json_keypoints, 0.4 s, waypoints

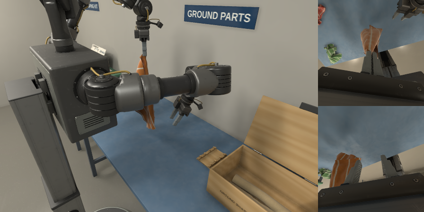R 471 -125 223, -38 27 -89, -44 -89 -8, 49. L 436 69 547, 0 0 -100, -52 -85 0, 2. Base. Camera -119 -760 803, 53 69 -49, 79 -62 -1
{"right": {"points": [516.8, -157.3, 329.8, 486.6, -94.2, 226.3, 456.1, -156.2, 220.6]}, "left": {"points": [436.2, 68.4, 667.4, 430.2, 59.4, 547.4, 441.5, 78.0, 547.4]}, "base": [0.0, 0.0, 0.000]}

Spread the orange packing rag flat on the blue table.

{"right": {"points": [526.1, -153.7, 328.4, 492.3, -86.3, 229.3, 459.6, -143.8, 223.6]}, "left": {"points": [435.7, 68.7, 667.5, 428.0, 62.5, 547.5, 443.1, 75.6, 547.5]}}
